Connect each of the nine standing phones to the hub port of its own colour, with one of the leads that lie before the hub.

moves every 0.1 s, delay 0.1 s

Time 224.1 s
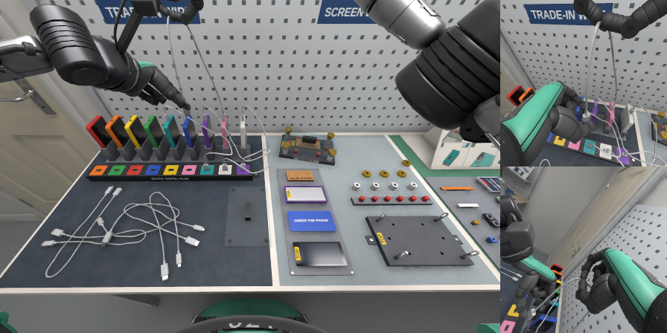C549 R463518360457590507411456516000t519539606i521551608m506545563r490543556l478542551e558519300 L460554351548583529550502414015t515474624i515431625m506456574r490459566l479461559e381521264 E500543

Lt500498500i500503500m501500500r500500499l499500500
Lt500499501m500500501r500501500l500501500
L499499500t500497499i500504499l501500500
Lt500499500i500501500r500500501l501500500
Lt500497500i500502500r500499500
Lt500494499i501506499m500500498r500499498l500500498
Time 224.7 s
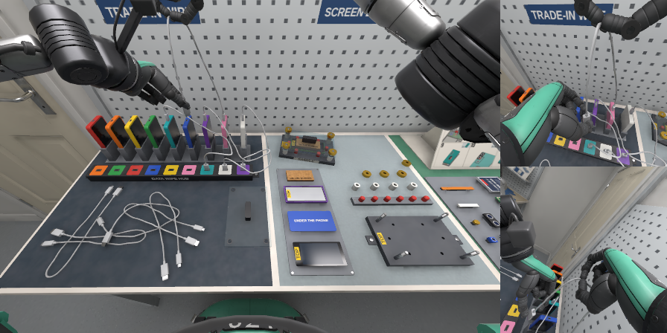C549 R463518360457590507411456516000t519539606i521551608m506545563r490543556l478542551e558519300 L460554351548583529550502414010t515471624i515435625m506457574r490460566l479461559e381521263 E500543

Lt500497500i500503500m499500500r499500500l500500501
Lt500497501i500502501m500500501r500500501l500500501
Li500501501l500500501
Lt499497500i500504500
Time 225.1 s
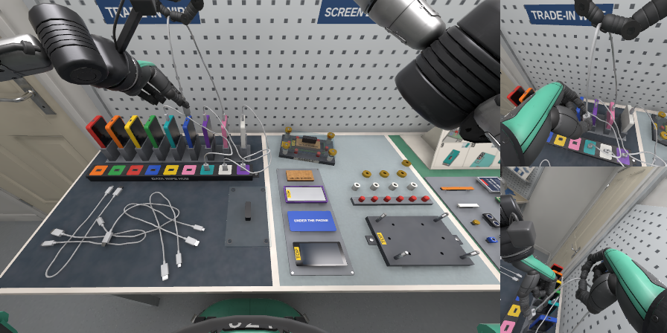C549 R463518360457590507411456516000t519539606i521551608m506545563r490543556l478542551e558519300 L460554351548583529550502414005t515467624i516438625m506457574r490460566l479461560e381521263 E500543

Lt499494500i500505500
Lt500494500i501505500
Lt500495500i500505500
Lt500494500i500505500
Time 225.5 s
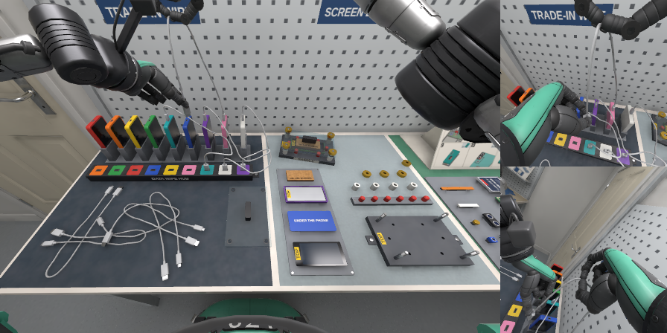C549 R463518360457590507411456516000t519539606i521551608m506545563r490543556l478542551e558519300 L460554351548583529550502414000t515462625i516443626m506457575r490459566l479461560e381521263 E500543

Lt500493499i501506499
Lt500493499i501507498
Lt500493499i501507498
Lt501495498i501506498m500500499r500500499
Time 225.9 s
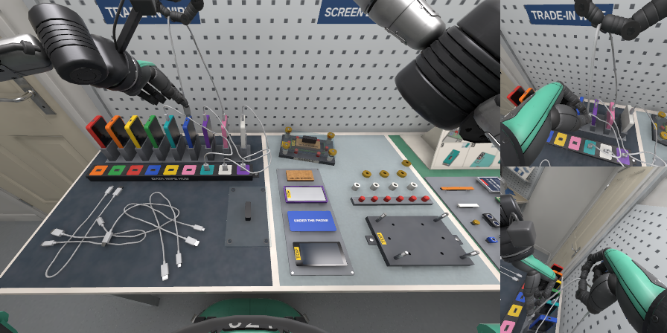C549 R463518360457590507411456516000t519539606i521551608m506545563r490543556l478542551e558519300 L460554351548583529550502414000t515459625i516445626m506457575r490459566l479461560e381521263 E500543

Lt501492497i502511497m500500497r500500497l500500498
Lt501493497i502510497l501500497
Lm500500497r500500497
Lm500500497r500500497l501499497
